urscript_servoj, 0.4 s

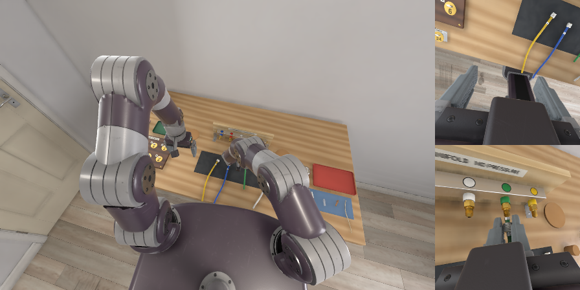R joints -29 73 40 47 78 -46 -65, 570 -82 85, 67 -43 -60, -9 -86 51, 16. L joints 6 15 32 110 0 23 -6, 379 221 281, 0 0 -100, 0 -100 0, 94. Torso joints 934. Camera 12 12 946, 54 8 -84, 15 -99 0
servoj([-0.5143, 1.2662, 0.7008, 0.8193, 1.3680, -0.8061, -1.1269]) # right
rq_move(212) # right
servoj([0.0984, 0.2692, 0.5573, 1.9203, 0.0012, 0.3953, -0.1005]) # left
rq_move(0) # left
set_torso([0.934])

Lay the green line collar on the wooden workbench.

servoj([-0.4545, 1.1728, 0.8543, 0.7884, 1.0761, -0.6179, -0.8441]) # right
rq_move(255) # right
servoj([0.0979, 0.2693, 0.5572, 1.9201, 0.0003, 0.3952, -0.0992]) # left
